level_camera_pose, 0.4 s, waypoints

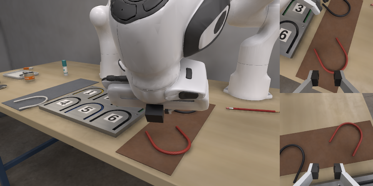R 61 187 553, 48 77 -42, -67 2 -74, 26. L 41 187 397, 15 77 62, 98 -2 -21, 26. Camera 305, -1 35 94, 100 2 0
R515547388548577458433502426026 L510547349515577562598498479026

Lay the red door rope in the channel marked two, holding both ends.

R525560377522574436406500467026 L505560360487574566598500519026
